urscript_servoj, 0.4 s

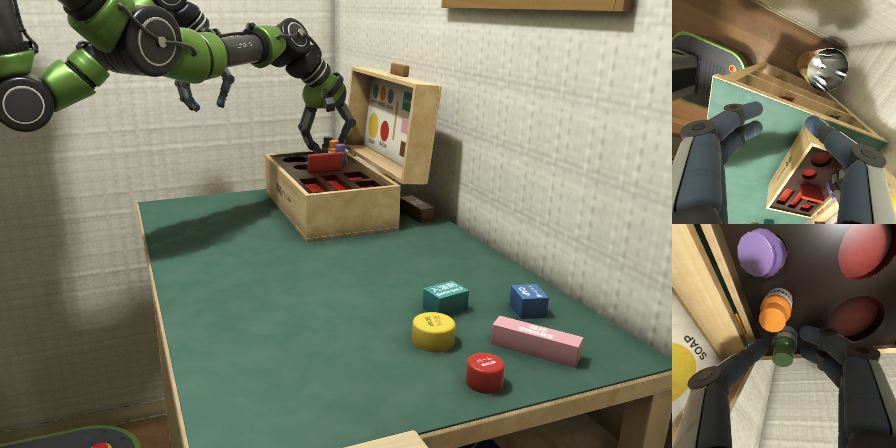R joints -35 42 51 -27 -53 -128, 690 159 107, 12 15 -98, -99 10 -10, 34, tips 0 -26 145, 12 25 147, -12 25 147. L joints 8 -2 133 -6 -91 -173, 458 283 192, 0 -1 -100, 96 29 0, 45, tips 0 32 145, 12 -31 146, -12 -31 146. Torso joints 634. Base. Camera 263 -1071 397, 32 88 -34, 94 -34 0
servoj([-0.6031, 0.7264, 0.8943, -0.4772, -0.9337, -2.2377]) # right
rq_move(187) # right
set_thumb([0.000, -0.026, 0.145]) # right
set_index([0.012, 0.025, 0.147]) # right
set_middle([-0.012, 0.025, 0.147]) # right
servoj([0.1331, -0.0306, 2.3175, -0.1016, -1.5905, -3.0133]) # left
rq_move(163) # left
set_thumb([0.000, 0.032, 0.145]) # left
set_index([0.012, -0.031, 0.146]) # left
set_middle([-0.012, -0.031, 0.146]) # left
set_torso([0.634])
set_base([0.000, 0.000, 0.0000])

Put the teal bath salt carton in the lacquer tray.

servoj([-0.6050, 0.7193, 0.9622, -0.4593, -0.9889, -2.2691]) # right
rq_move(188) # right
set_index([0.012, 0.025, 0.146]) # right
set_base([0.000, 0.000, 0.0002])
